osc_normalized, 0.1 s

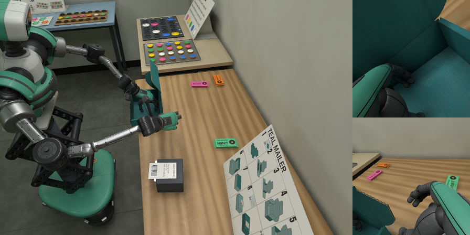R 632 -212 957, -6 72 -69, 100 8 -1, 50, tips 15 14 124, 23 79 125, 6 79 125, -10 40 66, -22 39 60. L 550 12 817, 0 0 -100, -100 3 0, 59, tips 15 -10 125, 24 -84 125, 6 -83 125, -10 -40 66, -22 -39 59. Base. Camera 573 -974 1706, 10 71 -70, 99 -16 -3

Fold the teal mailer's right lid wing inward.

[0.059, 0.044, 0.001, 0.030, 0.004, -0.050, -0.04, 0.000, 0.000, 0.000, 0.000, 0.000, 0.000, 0.000, 0.000, 0.000, 0.000, 0.000, 0.000, 0.000, 0.000, 0.000, 0.000, 0.000, 0.000, 0.000, 0.000, 0.000, 0.11, 0.000, -0.012, -0.003, 0.000, 0.007, 0.000, 0.000, 0.013, -0.003, 0.000, 0.000, -0.010, 0.003, 0.000, -0.006, 0.000, 0.000, 0.000]
